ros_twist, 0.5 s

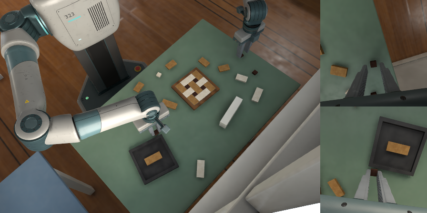R 578 0 60, -1 0 -100, -1 -100 0, 18. L 472 545 35, 0 0 -100, -4 100 0, 35. Base. Camera 951 -110 1096, -40 16 -90, 54 84 -8

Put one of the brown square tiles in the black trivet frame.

right_twist: {linear: {x: 0.066, y: -0.044, z: -0.036}, angular: {x: 0.00, y: 0.00, z: -0.10}}
right_gripper: {position: 0.013}
left_twist: {linear: {x: 0.000, y: 0.000, z: 0.000}, angular: {x: 0.00, y: 0.00, z: 0.00}}
left_gripper: {position: 0.035}
cmd_vel: {linear: {x: 0.000, y: 0.000}, angular: {z: 0.000}}
